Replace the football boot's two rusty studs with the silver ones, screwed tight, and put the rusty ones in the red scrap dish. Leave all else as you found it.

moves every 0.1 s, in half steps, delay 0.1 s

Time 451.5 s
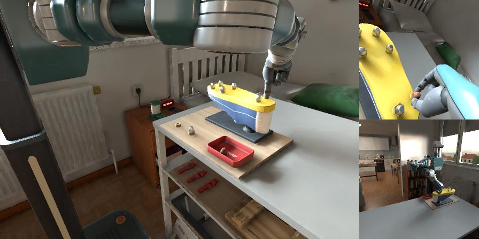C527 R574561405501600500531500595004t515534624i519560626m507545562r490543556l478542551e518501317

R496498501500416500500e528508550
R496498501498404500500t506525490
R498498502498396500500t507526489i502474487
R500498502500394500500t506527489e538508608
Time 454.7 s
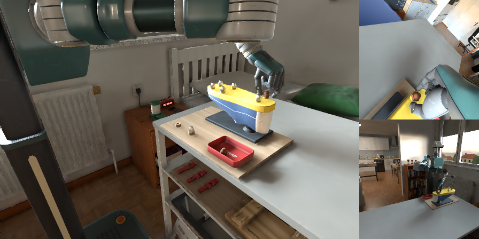C527 R573561405501600501571500430016t515525625i515569625m507544574r490540566l479539560e529501342

R493498503497602504500t500505500i500496500
R494500501498574502500t500510500i501490500
R496498499500544500500t501506499i501495499
R496498499500520500500t500501500i500499500
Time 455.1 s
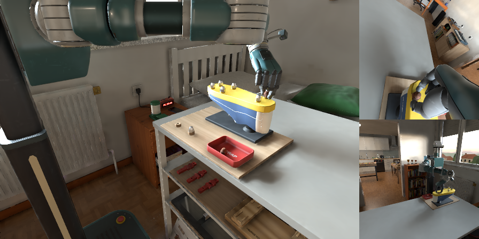C527 R573561406501600500515500401007t515531625i515563626m507544574r490540566l479539560e531504357

R496498499t501506498i501495498
Rt502520494i503482494m500500498r500501498l500501498
Rt503531487i505471487m500500497r500500497l501500497
R498498500500486500500t503531487i505471487m500500497r500500497l501500497e501478496
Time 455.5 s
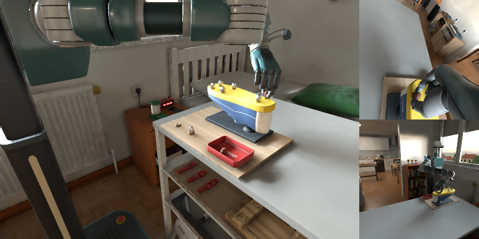C527 R573561405500600500510500400004t515533624i516560625m507544573r490540565l479539559e531504359

R498498500500446500500t503527489i504476489m500500497r500500497l501500497
R496498499500408500500t503523491i503479491m500500497r500500497
R496498497500392500500t503521492i503480492m500500497r500500497l500500498
R496498499500388500500t502520493i503482493m500500497r500500497l500500498
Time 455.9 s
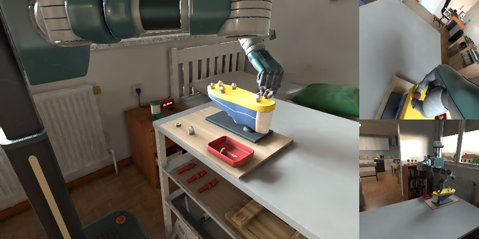C527 R573561405500600500554500416004t516533624i516559625m507544569r490540561l479540555e531500352

R496498499500388500500t501519493m500500497l500500498e475464412
R496498499502388500500i503483494m500500497r500501497l500501498
R496498499502390500500t501518494m500500497l500501498
R496498499502392500500t500517494i503483494m500500497
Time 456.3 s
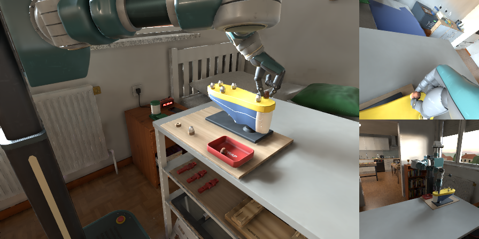C527 R573561405500600500599500484004t516533624i516560625m507544566r490540558l479540553e526496333

R496498499502402498500i503483494m500501498r500501499l500501499e465506433
R496498501502410498500t500516495
R496498501502418500500
R498498500502426500500t500515495r499501499
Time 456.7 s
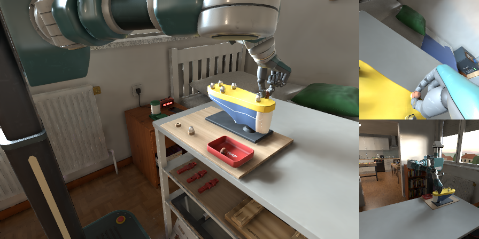C527 R573561405500600499584500554004t515534624i516561625m507545563r490541557l478541551e519497319

R498498500502430500500
R498498500500432500500
R498498500500430500500
R500498500502430500500
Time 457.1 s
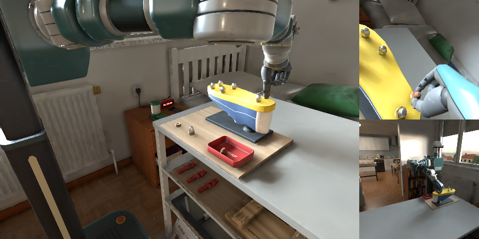C527 R573561405501600499545501589004t515534624i516561625m507545563r490542556l478541551e517498317

R500496500502424500500
R498496502500412500500
R498498502500402502500
R498498502500396502500
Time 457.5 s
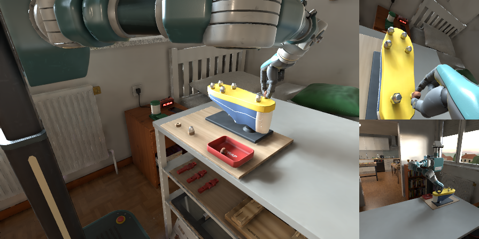C527 R573561406501600499485501599004t515534624i516561625m507545563r490542556l478541551e522501323

R498498502500390500500e538530610
R498500502500388500500
R496500501498396502500t500511497i502488496r500501500e528502629
R496498501498422502500t500503499i501496499r500501500
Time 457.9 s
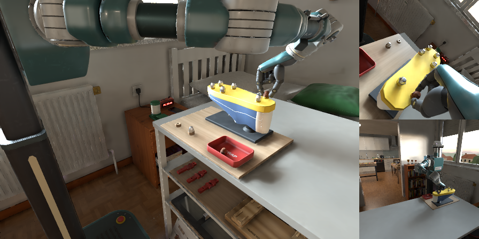C527 R573561406501600501418500557004t516534624i516561625m507545563r490542556l478541551e529506345

R498498500498456502500t500499500i500501500r500499500
R496498499498494500500t499499500i499502500r500499500
R496498499498532500500t499498500
R496498499498570500500t499498500i500502500
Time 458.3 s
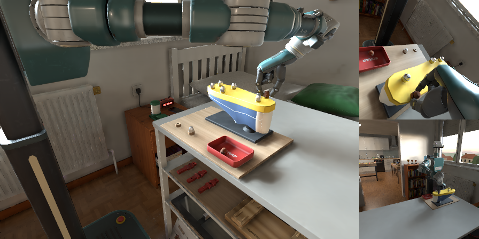C527 R573561406501600500407501538007t516532624i515563626m507545563r490542556l478541551e531505356

R496498499500596500500t499494500i500505500m500500502r500500502l500499501e481500399
R496496499502606500500i500506500m500498504r500499504
R496494499502608500500i500503500m500497505r500499503l501498505e466490395
R496496501502604500500m499499507r500499506l501499504
